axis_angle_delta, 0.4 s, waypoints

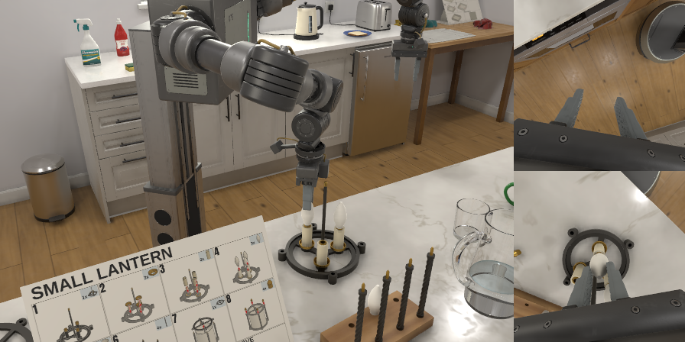R 394 -280 143, -1 0 -100, -7 100 0, 23. L 589 402 271, 0 0 -100, -99 -13 0, 50. Base. Camera 582 -1282 759, -27 84 -46, 96 29 -2

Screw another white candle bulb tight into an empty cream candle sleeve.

right position: 0.1 0.0 0.0; rotation: 0.00 0.01 1.00 5.9; gripper: 3.4
left position: 0.0 0.0 0.0
base: 0.0 0.0 0.0
